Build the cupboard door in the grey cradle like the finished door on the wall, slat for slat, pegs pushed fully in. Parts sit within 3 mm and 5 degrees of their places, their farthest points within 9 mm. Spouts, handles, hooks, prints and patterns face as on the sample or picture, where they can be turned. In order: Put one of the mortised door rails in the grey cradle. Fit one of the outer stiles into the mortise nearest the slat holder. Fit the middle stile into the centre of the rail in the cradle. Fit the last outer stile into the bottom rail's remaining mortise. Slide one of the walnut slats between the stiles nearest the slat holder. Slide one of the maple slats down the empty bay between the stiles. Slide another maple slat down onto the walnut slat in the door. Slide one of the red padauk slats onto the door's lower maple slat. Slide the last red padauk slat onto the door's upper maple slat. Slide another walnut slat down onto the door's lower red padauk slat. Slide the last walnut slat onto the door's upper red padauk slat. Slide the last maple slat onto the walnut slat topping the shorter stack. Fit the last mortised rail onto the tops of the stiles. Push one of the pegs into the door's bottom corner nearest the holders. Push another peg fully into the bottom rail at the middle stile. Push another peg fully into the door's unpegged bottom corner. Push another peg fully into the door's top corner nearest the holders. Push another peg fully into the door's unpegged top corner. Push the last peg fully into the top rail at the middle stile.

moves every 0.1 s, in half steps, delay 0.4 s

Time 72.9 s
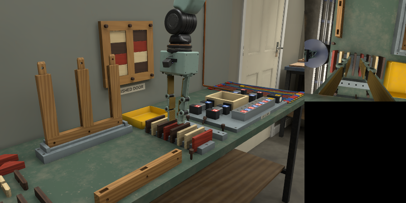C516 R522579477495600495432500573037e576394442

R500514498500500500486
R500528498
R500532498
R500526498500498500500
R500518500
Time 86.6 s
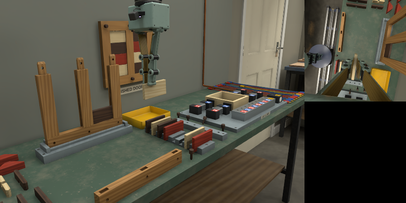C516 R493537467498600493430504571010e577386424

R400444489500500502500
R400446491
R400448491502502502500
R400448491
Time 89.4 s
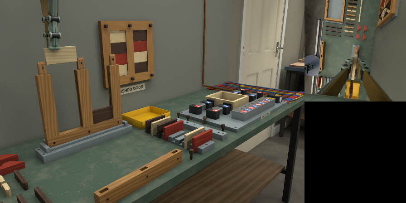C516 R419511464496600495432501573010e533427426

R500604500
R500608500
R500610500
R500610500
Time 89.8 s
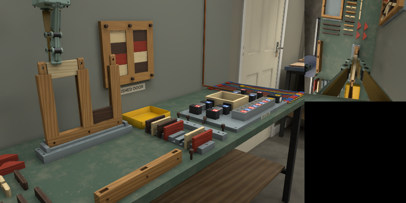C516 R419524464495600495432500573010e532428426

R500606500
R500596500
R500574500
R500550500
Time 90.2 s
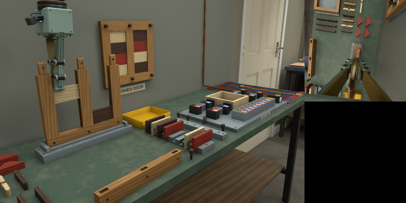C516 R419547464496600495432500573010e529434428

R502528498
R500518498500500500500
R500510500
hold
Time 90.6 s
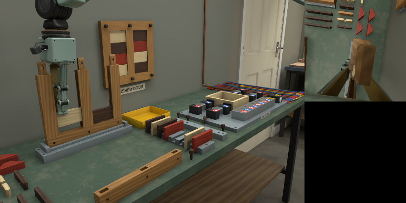C516 R419567465495600495432500573010e526439429

hold
hold
R500498498500500500512
hold
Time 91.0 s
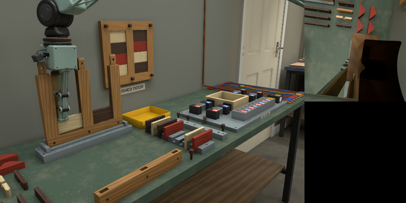C516 R419569464495600495432500573010e525440429

hold
R500500500
hold
hold
R500496500
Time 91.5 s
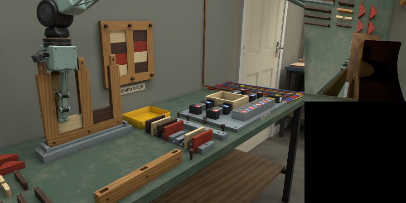C516 R419569464495600495432500573023e525440429

R500480500
R504462496
R523452475
R544454452
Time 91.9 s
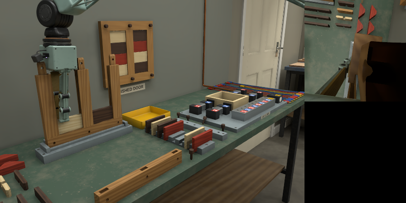C516 R419569464495600495432500573023e525440429

R565466437
R577482436
R591496447500498496500
R600500465
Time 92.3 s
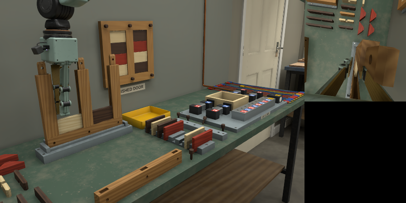C516 R425560458494600495432499573023e530430426

R605504487498498494500
R608506505498498494500
R607510515498498492500
R607512521500498492500
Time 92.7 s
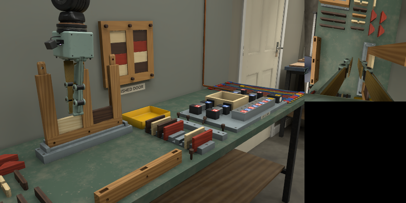C516 R442559448494600497431498573023e542412418

R605514525
R605514527500498494500
R605512527500498494500
R603514525
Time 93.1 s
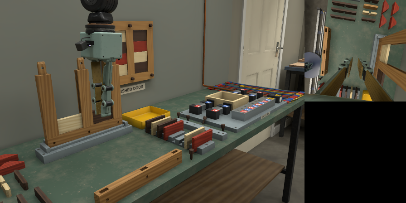C516 R464561450496600497430499572023e553402419

R605512525502500494500
R605512525502500494500
R605514525
R605514527
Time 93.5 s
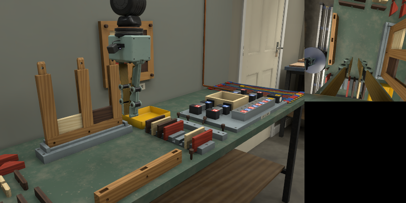C516 R487563456497600497430500571023e564394423

R605514527502502494500
R603514525
R601522523502502494500
R597530525502504496500
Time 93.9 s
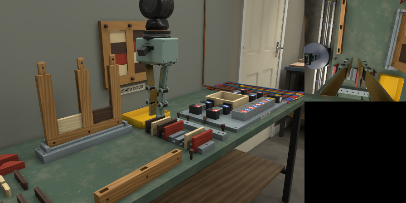C516 R509566461497600498430499571023e574389426

R577536520
R555540515
R528538507
R512530505
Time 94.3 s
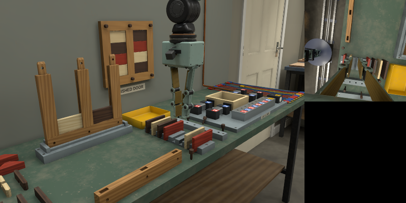C516 R533572466498600500431499573023e582385431

R504520500500502496500
R500512502
R500504500
R500502500
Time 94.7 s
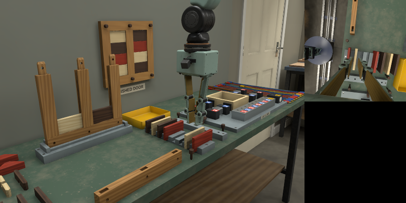C516 R538578468499600500431499573023e582388436

hold
hold
hold
R502514502502498500500
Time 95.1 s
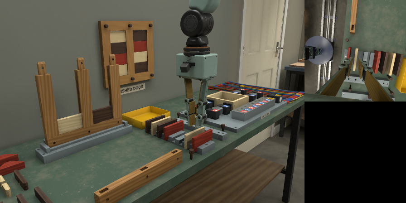C516 R538580468500600499432500573023e580389437

R504526502
R502530502
R500524502
R498518502
R500514500
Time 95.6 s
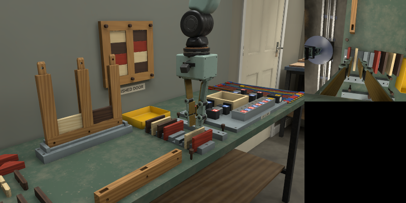C516 R539583468500600500431500573023e578391438

R500506500500498500500
hold
R500500500
hold
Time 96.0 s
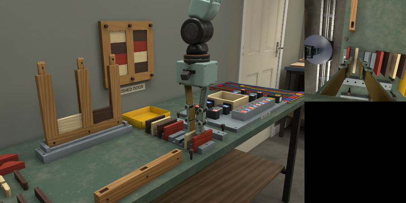C516 R539587468500600500431500573023e575394440

R500500500500500500477
hold
hold
hold
hold
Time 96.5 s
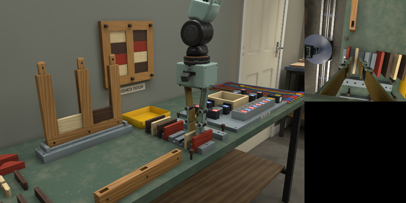C516 R539587468500600500431500572023e575394440

hold
R500496500
R500478500
R500456500
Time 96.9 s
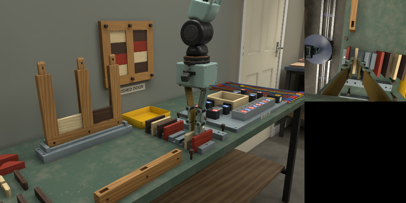C516 R539587468500600500431500572010e575394440

R494428500
R486408503
R474398505
R460400508
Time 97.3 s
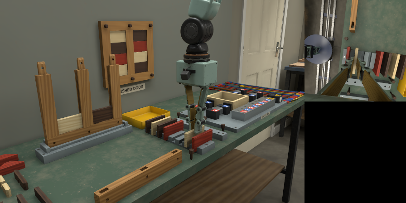C516 R539582468500600500431500572010e578391438

R443406513
R433412515
R423422516500498500500
R417428518500498500500
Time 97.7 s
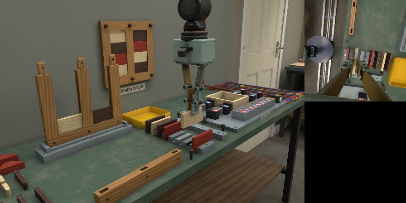C516 R533562469500600501431499572010e589381429

R413432520
R411436521498498500500
R409438521
R407438521500500502500
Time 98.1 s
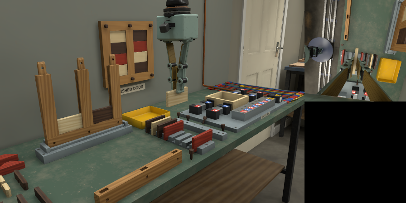C516 R516542473501600500430501572010e589379424

R409438519
R409438519
R407438521500500502500
R407440519
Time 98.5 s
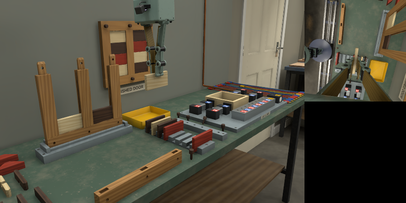C516 R500530477502600499430502571010e583383425

R407440519500502502500
R407442521
R407446525502502504500
R406452527
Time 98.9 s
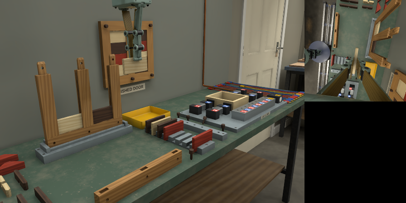C516 R478515482503600499430503571010e573389427

R414464528502502504500
R427478526
R449496521502500504500
R467506516
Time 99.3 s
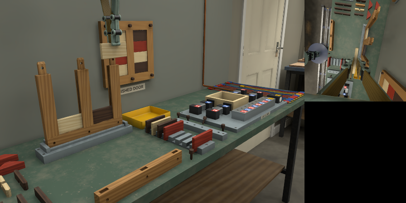C516 R459503487502600499431502572010e562399431

R481512511502500504500
R490510507
hold
hold
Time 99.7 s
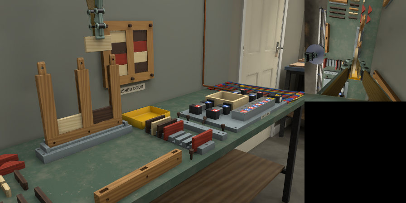C516 R450501491501600500431501573010e553409435

hold
hold
hold
R498520500
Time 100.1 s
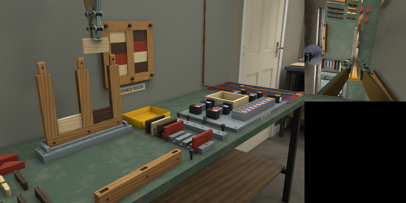C516 R449502492500600500431500573010e552410436

R496540500
R496558500
R498558500
R500554500
R500550500
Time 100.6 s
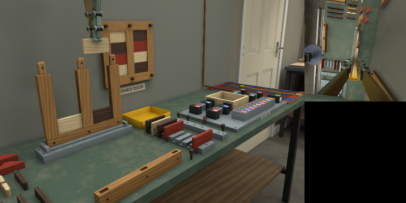C516 R449505492500600500431500573010e552410436

R500562500
R500582502
R500600502
R500606500
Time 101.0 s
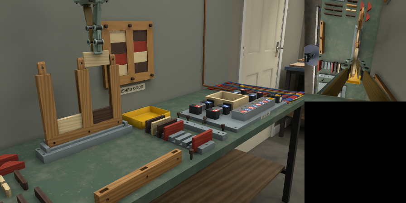C516 R448518492501600500431500573010e550413437

R500604500
R500592500
R500572500
R500550500
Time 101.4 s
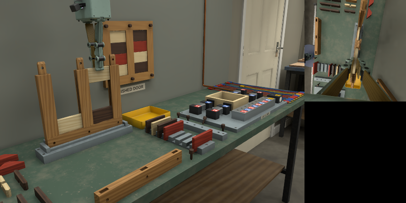C516 R448535492501600500431501573010e546418439

R500528500
R498516498
R500508498
hold
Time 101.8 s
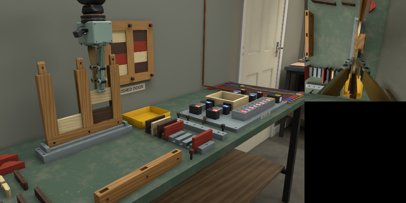C516 R448554492500600500431500573010e543422441

R500500500
hold
R498500500500500500512
hold
